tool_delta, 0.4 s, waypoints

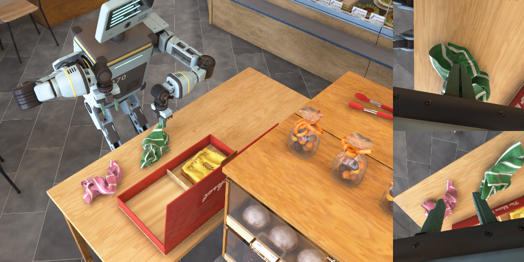R -418 1140 1333, 0 100 0, 89 0 46, 50. L -200 1346 1448, -1 100 0, 68 0 -73, 2. Base. Camera 1433, -1 69 72, 100 2 0

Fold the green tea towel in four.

R500500500 L502509455500500500499 B500500500
